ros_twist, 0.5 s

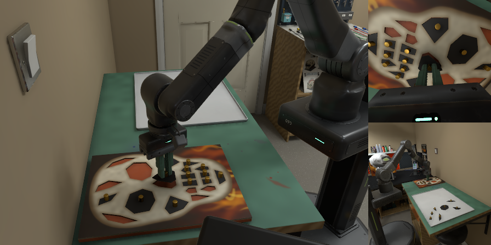R 653 -29 52, 0 0 -100, 100 8 0, 11. Base. Camera 911 547 571, -41 -75 -51, -88 48 0

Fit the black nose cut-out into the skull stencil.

twist: {linear: {x: 0.001, y: 0.001, z: -0.025}, angular: {x: 0.00, y: 0.00, z: 0.00}}
gripper: {position: 0.000}
cmd_vel: {linear: {x: 0.000, y: 0.000}, angular: {z: 0.000}}
